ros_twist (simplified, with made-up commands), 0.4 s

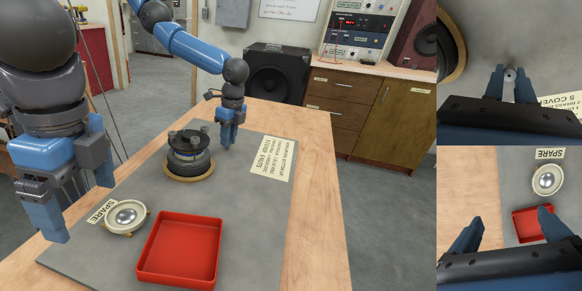R 438 -465 1029, 0 0 -100, 0 100 0, 94. L 589 -4 898, 0 0 -100, 55 84 0, 22. Base. Camera 655 -673 1287, -12 84 -52, 98 18 7

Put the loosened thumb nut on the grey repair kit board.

right_twist: {linear: {x: 0.000, y: 0.000, z: 0.000}, angular: {x: 0.00, y: 0.00, z: 0.00}}
right_gripper: {position: 0.094}
left_twist: {linear: {x: 0.000, y: 0.000, z: -0.017}, angular: {x: 0.00, y: 0.00, z: 0.00}}
left_gripper: {position: 0.000}
cmd_vel: {linear: {x: 0.000, y: 0.000}, angular: {z: 0.000}}
